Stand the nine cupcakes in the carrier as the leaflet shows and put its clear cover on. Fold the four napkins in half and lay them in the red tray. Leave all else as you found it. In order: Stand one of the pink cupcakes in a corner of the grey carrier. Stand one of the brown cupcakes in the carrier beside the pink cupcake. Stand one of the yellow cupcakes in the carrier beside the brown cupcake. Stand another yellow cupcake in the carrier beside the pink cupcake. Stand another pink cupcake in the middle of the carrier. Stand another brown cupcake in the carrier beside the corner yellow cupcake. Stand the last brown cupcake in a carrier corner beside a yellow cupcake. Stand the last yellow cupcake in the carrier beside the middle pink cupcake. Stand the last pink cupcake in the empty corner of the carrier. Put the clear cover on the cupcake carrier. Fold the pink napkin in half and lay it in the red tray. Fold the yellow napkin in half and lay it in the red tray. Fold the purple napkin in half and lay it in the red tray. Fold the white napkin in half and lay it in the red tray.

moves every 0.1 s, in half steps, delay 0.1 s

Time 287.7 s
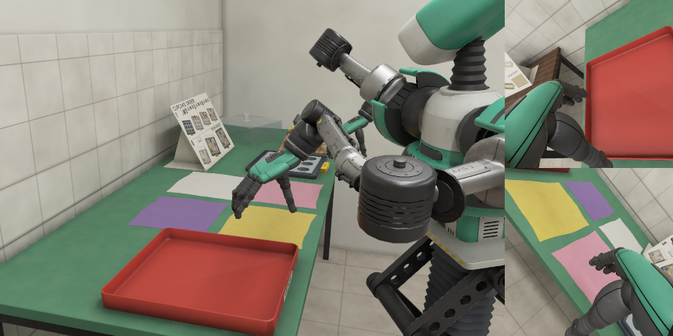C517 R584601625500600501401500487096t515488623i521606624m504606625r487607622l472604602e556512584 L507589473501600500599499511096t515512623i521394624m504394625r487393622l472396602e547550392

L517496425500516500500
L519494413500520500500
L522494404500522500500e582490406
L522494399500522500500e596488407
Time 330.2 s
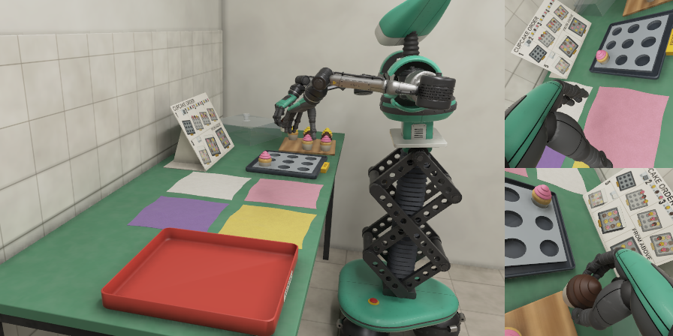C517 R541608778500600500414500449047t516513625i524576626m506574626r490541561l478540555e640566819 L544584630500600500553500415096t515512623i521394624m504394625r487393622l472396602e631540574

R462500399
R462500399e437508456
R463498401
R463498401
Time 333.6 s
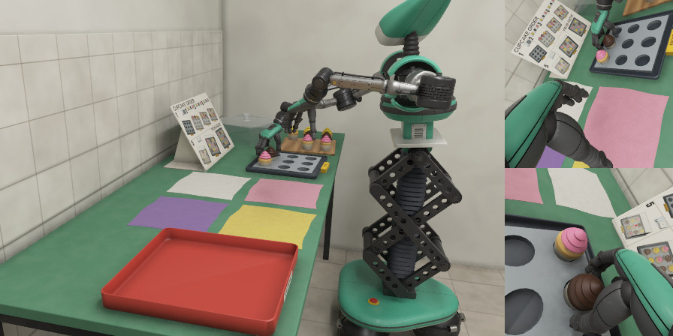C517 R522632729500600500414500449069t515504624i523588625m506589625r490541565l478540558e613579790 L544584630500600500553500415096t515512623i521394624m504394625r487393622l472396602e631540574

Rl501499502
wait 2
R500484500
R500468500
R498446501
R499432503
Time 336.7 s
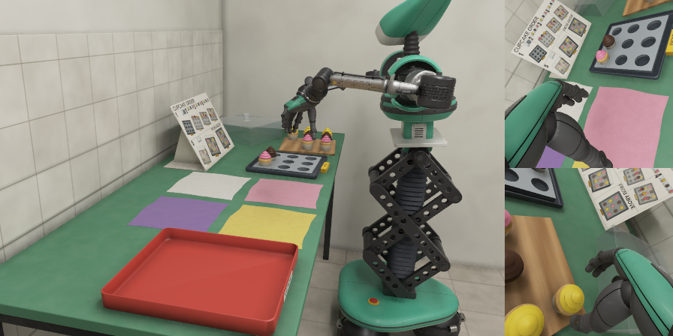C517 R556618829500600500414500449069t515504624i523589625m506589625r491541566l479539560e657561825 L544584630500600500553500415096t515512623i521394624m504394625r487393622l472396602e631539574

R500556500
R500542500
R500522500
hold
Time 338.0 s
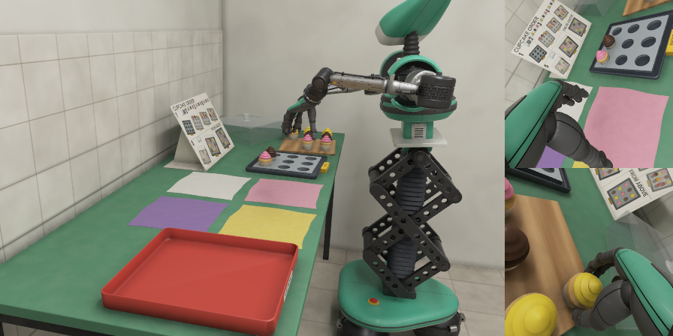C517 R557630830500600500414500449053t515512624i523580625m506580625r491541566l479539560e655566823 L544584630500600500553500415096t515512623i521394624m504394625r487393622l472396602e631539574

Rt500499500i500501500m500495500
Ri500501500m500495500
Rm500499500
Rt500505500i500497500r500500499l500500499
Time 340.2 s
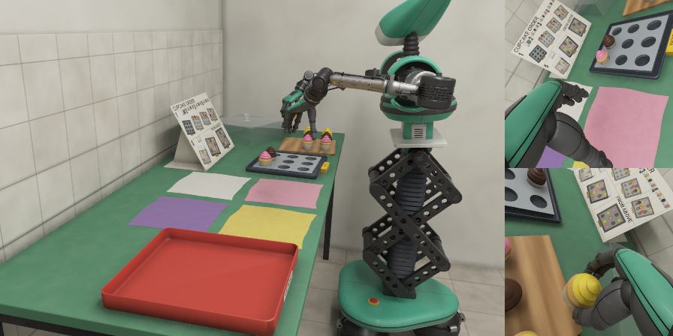C517 R551608814500600500414500449048t515514624i524578625m506575625r490541562l478540556e654560825 L544584630500600500553500415096t515512623i521394624m504394625r487393622l472396602e631540574

R467500399
R466500397498500501500
R467500399
R464500398
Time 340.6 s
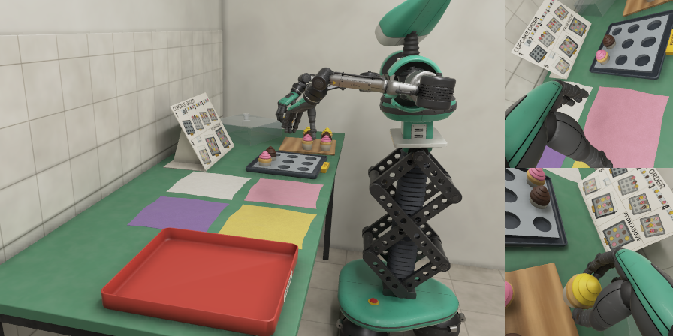C517 R544608794500600500414500449048t515514624i524578625m506575625r490541562l478540556e647564822 L544584630500600500553500415096t515512623i521394624m504394625r487393622l472396602e631540574

R467500399e447512477
R467498399
R467498399
R466500397
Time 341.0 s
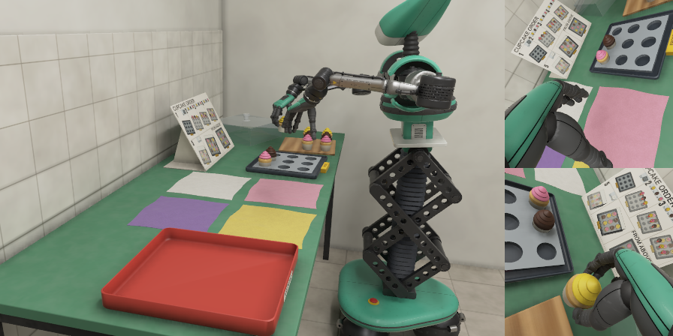C517 R538608776500600500414500449048t515514624i524578625m506575625r490541562l478540556e639566819 L544584630500600500553500415096t515512623i521394624m504394625r487393622l472396602e631540574

R465500400t500504500i500498500m500499500
R467506404
R469518411
R478536434
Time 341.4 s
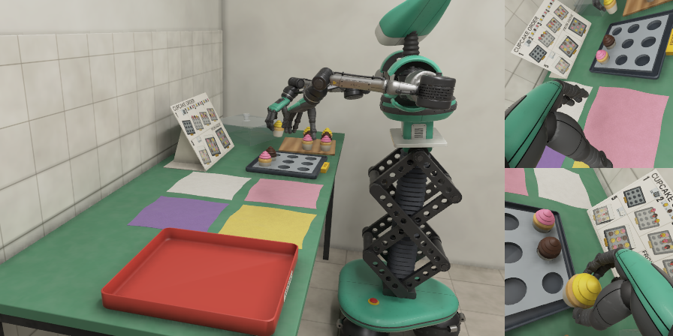C517 R531609756500600500414500449047t515515625i524578625m506576625r490541562l478540556e627569810 L544584630500600500553500415096t515512623i521394624m504394625r487393622l472396602e631540574

R487554459
R494564482e497520488
R500566496e502518492
R501556502
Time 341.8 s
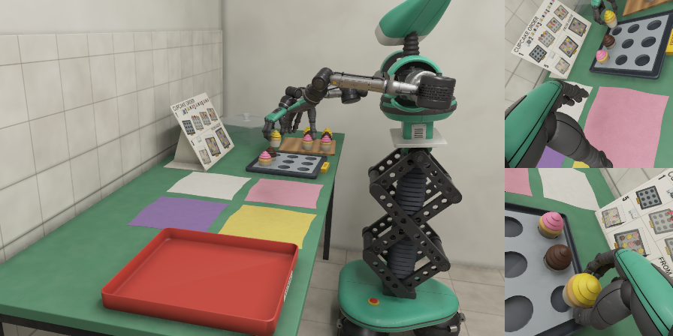C517 R529619749500600500414500449047t515515625i524578625m506576625r490541562l478540556e622574804 L544584630500600500553500415096t515512623i521394624m504394625r487393622l472396602e631540574

R501546502
R500534500i500497500m500498500
R502530499
R500524500
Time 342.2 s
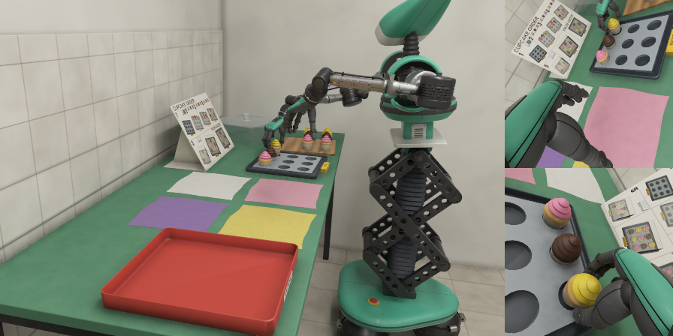C517 R529629749500600500414500449046t515515625i524577625m506575625r490541562l478540556e623577803 L544584630500600500553500415096t515512623i521394624m504394625r487393622l472396602e631540574

R503522501
R500512500
hold
R500502500
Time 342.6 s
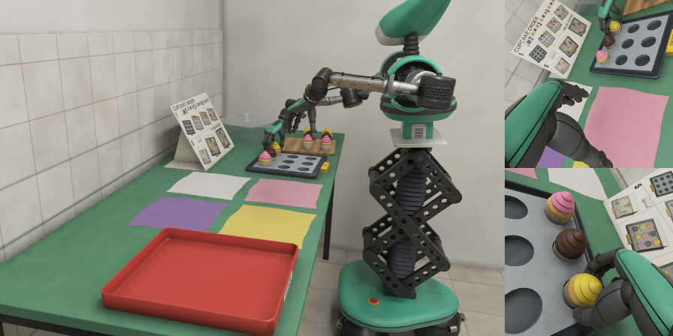C517 R529632749500600500414500449046t515515625i524577626m506575625r490541562l478540556e623578802 L544584630500600500553500415096t515512623i521394624m504394625r487393622l472396602e631540574

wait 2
Rt501502500i500499500
Rt500499500i500501500m500501500
hold
Rt500498500i500502500m500502500
Rt500497500i500503500m500503500
Rt500497500i500503500m500503500
Rt500492500i500508500m500510500r500500502l500500501
Rt500492500i500509500m500511500l500499502
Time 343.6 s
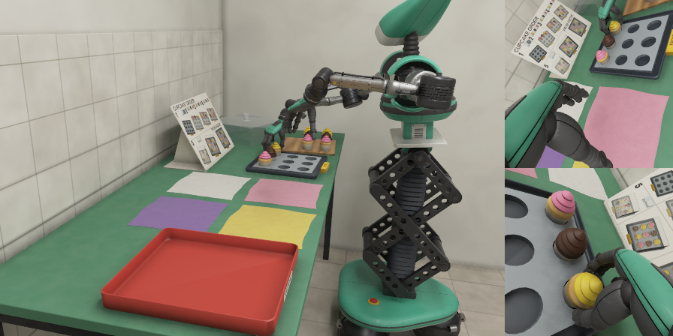C517 R529632749500600500414500449053t514511625i524580626m506578625r490541562l478540556e623578802 L544584630500600500553500415096t515512623i521394624m504394625r487393622l472396602e631540574

Rr500499503l500499503
Rm500505500r500500502
Rr500500502
Rt501500500r500500501l501500501
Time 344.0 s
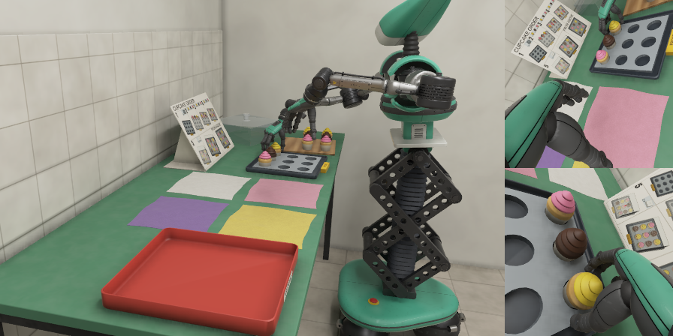C517 R529632749500600500414500449070t515504625i524589626m506589625r490541566l479539560e623578802 L544584630500600500553500415096t515512623i521394624m504394625r487393622l472396602e631540574

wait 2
R500486500
R500470500
R500446500
R503432501t500499500i499502500m500501500
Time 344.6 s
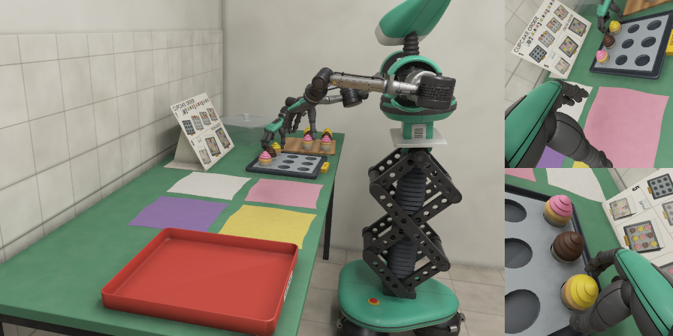C517 R529629749500600500414500449070t515504625i524589626m506589625r490541566l479539560e623577803 L544584630500600500553500415096t515512623i521394624m504394625r487393622l472396602e631540574

R507422512
R516426528
R533448553
R546472575e555474551
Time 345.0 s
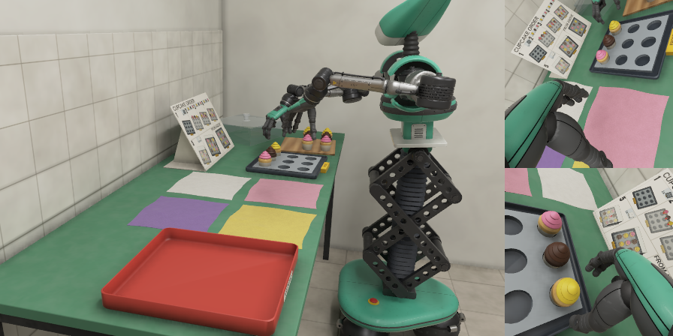C517 R531614752499600500414500449072t515503625i523590626m506590625r490541566l479539560e624573806 L544584630500600501553500415096t515512623i521394624m504394625r487393622l472396602e631540574

R555490591
R556496592
R558500591
R556500592
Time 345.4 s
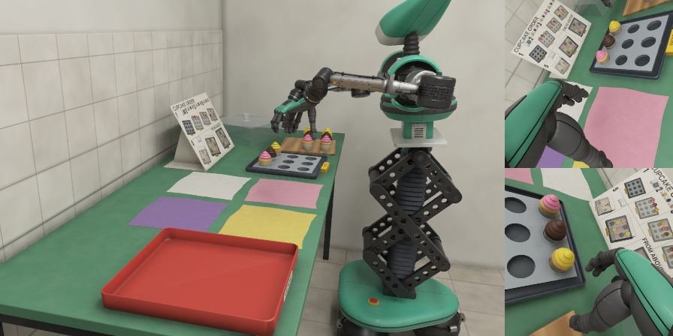C517 R542612770499600500414499449072t515503625i523590626m506590625r490541566l479539560e637568817 L544584630500600500553500415096t515512623i521394624m504394625r487393622l472396602e631539574

R556500592
R556500592
R556500592
R556500592
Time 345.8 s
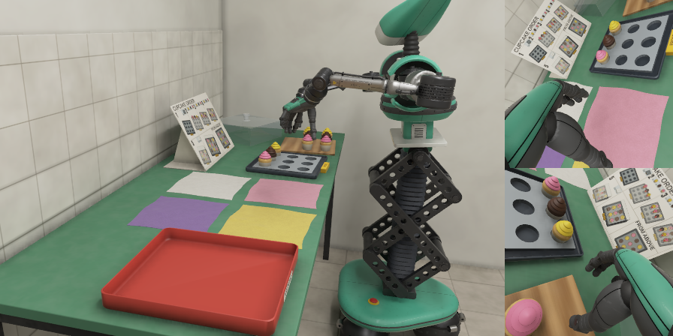C517 R554612791499600500414499449072t515503625i523590626m506590625r490541566l479539560e656561825 L544584630500600501553500415096t515512623i521394624m504394625r487393622l472396602e631539574

R556498592
R556498592
R554500593
R556502592
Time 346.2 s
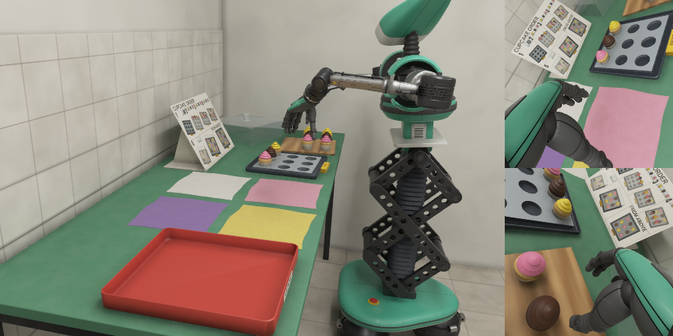C517 R564612807499600500414499449072t515503625i523590626m506590625r490541566l479539560e666554827 L544584630500600501553500415096t515512623i521394624m504394625r487393622l472396602e631539574

R555506591
R551512584502500499500
R536534562
R521554536
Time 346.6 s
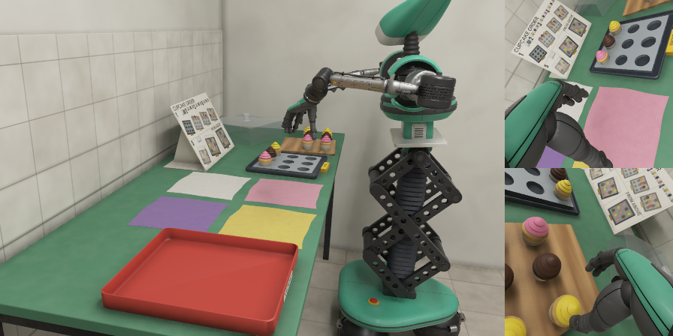C517 R575615826499600500414499449072t515503625i523590626m506590625r490541566l479539560e675546827 L544584630500600501553500415096t515512623i521394624m504394625r487393622l472396602e631539574

R508568514
R502566503
R499556498
R500540500
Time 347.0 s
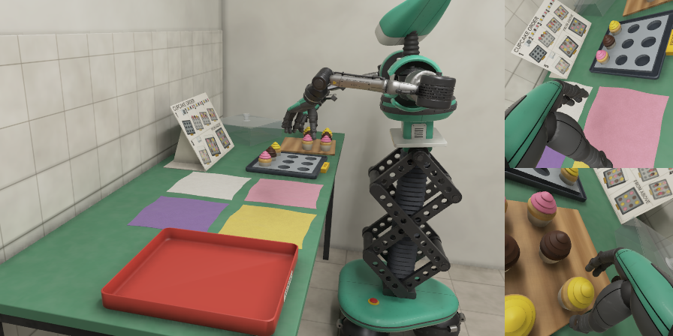C517 R576628827500600500414500449072t515503625i523590626m506590625r490541566l479539560e673550827 L544584630500600500553500415096t515512623i521394624m504394625r487393622l472396602e631540574

R502522499
R500506500500500500500
hold
R500498500
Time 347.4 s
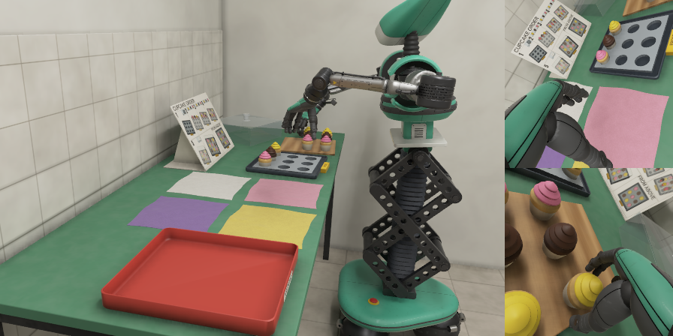C517 R577631827500600500414500449072t515503625i523590626m506590625r490541566l479539560e672551827 L544584630500600500553500415096t515512623i521394624m504394625r487393622l472396602e631539574

hold
Rt500504500i500496500m500495500
hold
Ri500496500m500495500
Rt500504500i500496500m500495500
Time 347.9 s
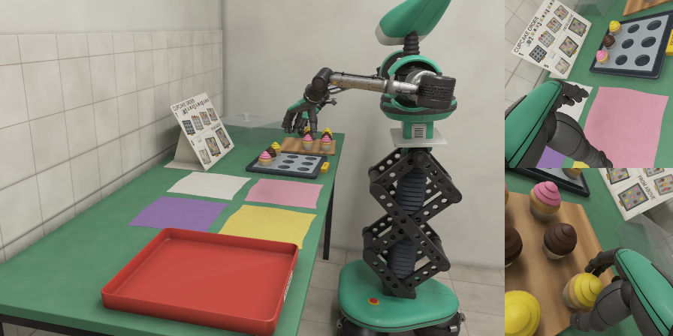C517 R577631827500600500414500449064t515507625i523587626m506585625r490541566l479539560e672551827 L544584630500600500553500415096t515512623i521394624m504394625r487393622l472396602e631539574

Rt500504500i500496500m500495500
Ri500496500m500495500
Rt500504500i501496500m500495500
Rt500504500i501495500m500495500
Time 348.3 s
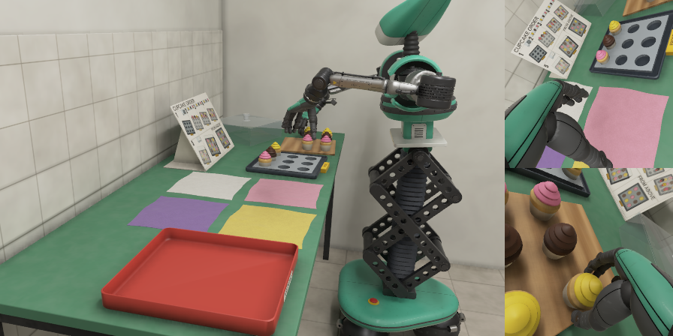C517 R577631827500600500414500449056t515510625i523583626m506580625r490541566l479539560e672551827 L544584630500600500553500415096t515512623i521394624m504394625r487393622l472396602e631539574

Rt500504500i500495500m500495500
Rt500504500i500495500m500495500
Rt500501500i500499500m500499500
Rt500504500i500499500r500500499l500500499
Rr500500498l500500498
Rt500505499i500498499m500498499r500500497l500500497
Rm500497499
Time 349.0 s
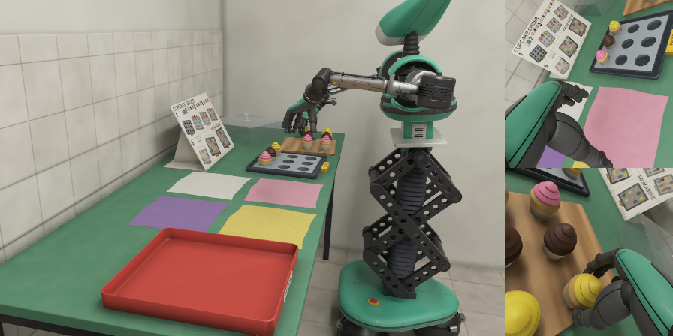C517 R577630827500600500414500449050t515513625i524579626m506577626r490541564l479539558e672551827 L544584630500600500553500415096t515512623i521394624m504394625r487393622l472396602e631539574

Rr500500498
Rl500501499
R500498500
R500486500
R499472498
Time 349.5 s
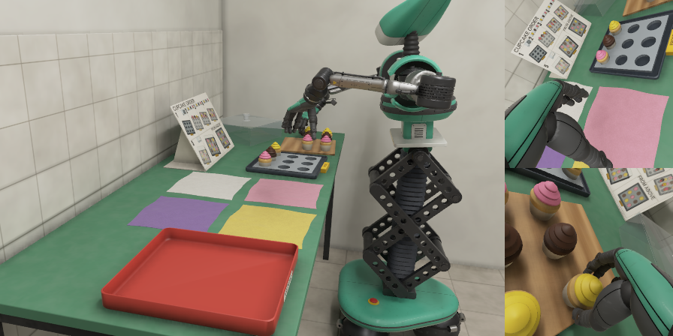C517 R577630827500600500414500449049t515513624i524578625m506576625r490541562l478540556e672551827 L544584630500600500553500415096t515512623i521394624m504394625r487393622l472396602e631540574

R500452500
R502438499
R500426496
R496424486
